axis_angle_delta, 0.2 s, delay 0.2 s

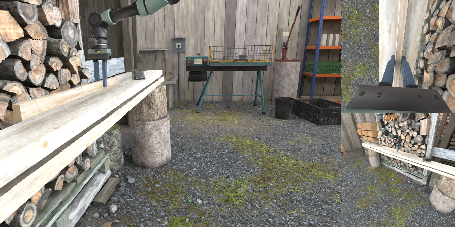R 445 43 792, -1 13 -99, 100 0 -1, 18. Camera 61 987 919, 11 -96 -25, -99 -11 -2

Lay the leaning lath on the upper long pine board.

position: 0.1 0.0 -1.9; rotation: 0.53 -0.85 -0.06 0.2; gripper: 0.0
